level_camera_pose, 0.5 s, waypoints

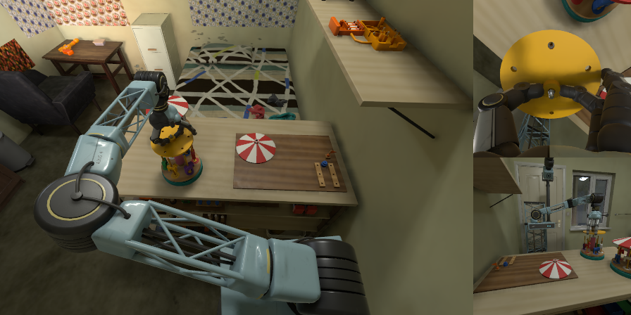R -284 664 616, 0 100 2, 72 -1 69, 23, tips 0 -25 157, 30 97 175, 0 21 160, -30 96 175. Camera 897, 0 79 61, 100 0 0
R429666404500600502572499569023t500500500i500500500m500500500r500500500

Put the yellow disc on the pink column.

R429669404500600502572499569008t500517491i500499500m500472483r500499501
